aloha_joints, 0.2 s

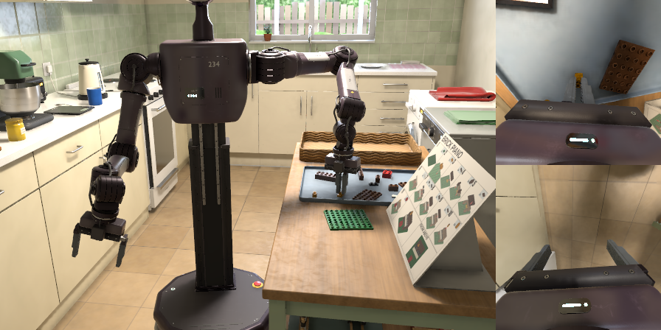R joints 17 11 -3 82 -22 -100 26, 528 -302 -16, -1 -27 -96, 8 96 -27, 110. L joints 86 114 -115 123 -64 -14 61, 219 456 25, 0 0 -100, 56 83 0, 9. Torso joints 733. Base. Camera 1653 50 623, -94 6 -33, 6 100 -2
[1.494, 1.993, -2.006, 2.147, -1.116, -0.242, 1.062, 0.08, 0.296, 0.195, -0.060, 1.435, -0.376, -1.749, 0.449, 1.00, 0.733, 0.000, 0.000, 0.000]

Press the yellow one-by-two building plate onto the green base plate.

[1.494, 1.994, -2.003, 2.148, -1.119, -0.241, 1.062, 0.00, 0.296, 0.195, -0.060, 1.435, -0.376, -1.749, 0.449, 1.00, 0.733, 0.000, 0.000, 0.000]
